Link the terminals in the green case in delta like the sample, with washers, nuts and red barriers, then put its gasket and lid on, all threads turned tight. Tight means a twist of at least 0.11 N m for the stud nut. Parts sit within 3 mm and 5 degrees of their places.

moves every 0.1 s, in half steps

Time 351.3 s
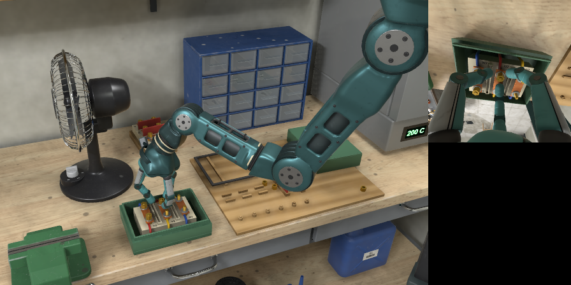C531 R469687489500600500600500502030t500476652i520512652m480511652e546643464

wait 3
Rt500500499
hold
hold
R502500500500460500500i499499500
R502500500500420498500t500503499i495497498m504497498
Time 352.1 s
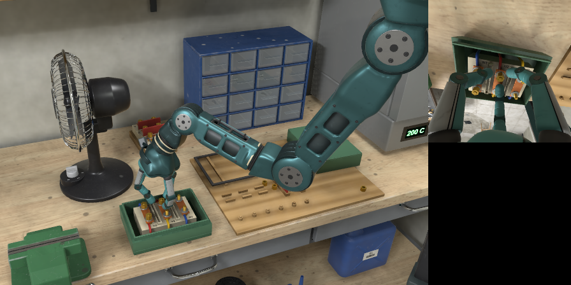C531 R469687489500600500599500512030t500477652i520512653m479512652e546643465

R500500502500398500500t500501500i499499500m501499500
R498500502498396500500t500503499i495497498m504497498
R500500502498396500500t500499501i502501501m499501501
R498498502500402500500
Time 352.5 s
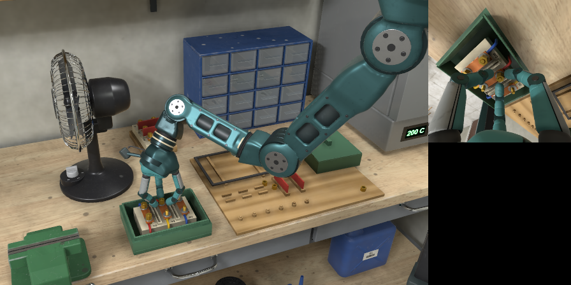C531 R469687489501600500567500575024t500479652i517510652m482510651e539638472

R500500500500436502500
hold
hold
R500498500t500503500i497498500m502499500
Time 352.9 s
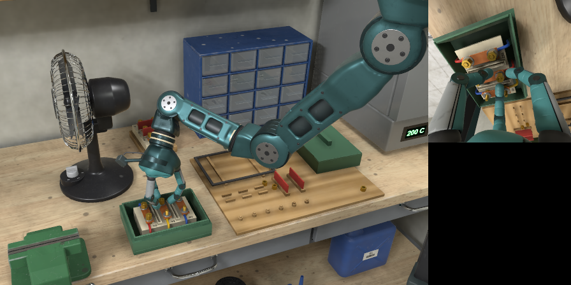C531 R469687489500600500543500590028t500478653i519511653m481511652e535635474

Rt500505500i495497500m504498500
Rt500505500
Rt500505500i495497500m504498500
Rt500505500i495497500m504498500
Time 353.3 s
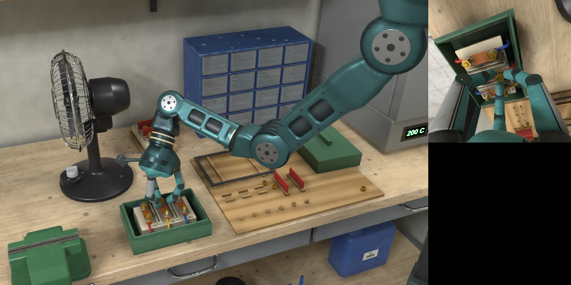C531 R469687489500600500543500590018t500483653i514508653m484509652e535635474

Rt500505500i495497500m504498500
Rt500505500i499499499m504497500
Rt500501500m505497500
Rt500505497i492495496m506497497
Rt500512493i482489490m514492491
